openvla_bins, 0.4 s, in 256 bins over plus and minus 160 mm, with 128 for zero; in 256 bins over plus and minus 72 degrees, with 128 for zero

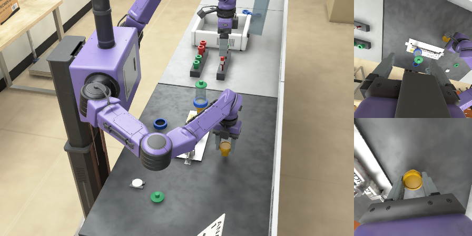R 183 110 1423, 2 79 62, 94 20 -29, 46. L 175 -269 1420, 2 79 62, -13 61 -78, 94. Base. Camera 1016, -2 -79 -62

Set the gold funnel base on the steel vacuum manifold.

76 80 118 127 114 117 112 128 128 128 128 128 128 255 128 128 128
